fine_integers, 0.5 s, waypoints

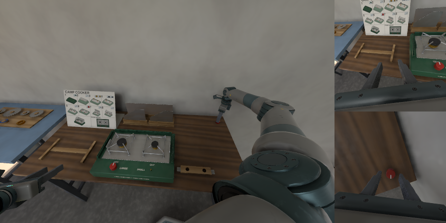R 492 -784 47, 0 0 -100, 40 -92 0, 58. L 579 275 195, 72 -26 -64, -34 -94 0, 52. Base. Head -32 40. Camera 126 -45 718, 65 -40 -65, -52 -85 0
49197,-78377,4717,-30732,-6428,-14,5785,57914,27494,19524,26819,-4753,12461,5193,0,0,0,-5499,6997

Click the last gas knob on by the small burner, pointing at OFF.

49298,-78537,1892,-30837,-5966,44,5785,57944,27485,19505,26823,-4753,12456,5194,10,-17,4,-5492,6999
